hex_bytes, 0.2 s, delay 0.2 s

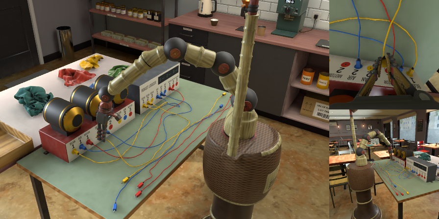R -323 1035 1431, -17 98 6, -34 0 -94, 13. Base. Camera 1135, 1 51 86, 100 -1 0

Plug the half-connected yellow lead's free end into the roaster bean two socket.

7B97878AF82A8098EDFF0800800800
